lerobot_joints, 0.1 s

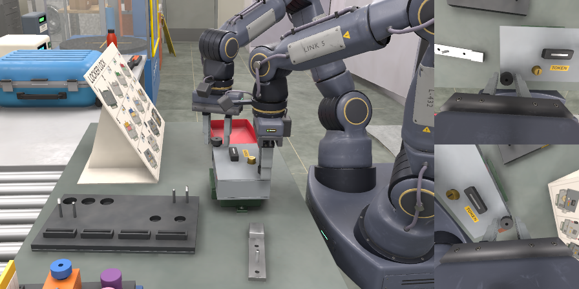R joints -8 23 22 101 -27 70 -27, 412 -92 105, 0 1 -100, 93 -36 0, 36. L joints -30 14 7 114 -20 66 42, 329 70 104, 0 0 -100, -8 -100 0, 36. Torso joints 442. Base. Camera 515 888 505, -10 -92 -39, -100 10 2
{"right_j1.pos": -8.1, "right_j2.pos": 23.1, "right_j3.pos": 22.4, "right_j4.pos": 100.7, "right_j5.pos": -27.5, "right_j6.pos": 70.3, "right_j7.pos": -26.9, "right_grip.pos": 33, "left_j1.pos": -29.6, "left_j2.pos": 13.8, "left_j3.pos": 6.7, "left_j4.pos": 113.9, "left_j5.pos": -19.6, "left_j6.pos": 65.7, "left_j7.pos": 41.6, "left_grip.pos": 33, "t1.pos": 441.9, "forward.pos": 0.0, "left.pos": 0.0, "turn_left.pos": 0.0}

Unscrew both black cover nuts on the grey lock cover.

{"right_j1.pos": -12.6, "right_j2.pos": 22.5, "right_j3.pos": 16.9, "right_j4.pos": 100.6, "right_j5.pos": -25.6, "right_j6.pos": 69.6, "right_j7.pos": 0.3, "right_grip.pos": 33, "left_j1.pos": -26.2, "left_j2.pos": 14.0, "left_j3.pos": 10.5, "left_j4.pos": 113.8, "left_j5.pos": -20.4, "left_j6.pos": 66.0, "left_j7.pos": 13.4, "left_grip.pos": 33, "t1.pos": 441.9, "forward.pos": -0.1, "left.pos": -0.1, "turn_left.pos": 0.0}
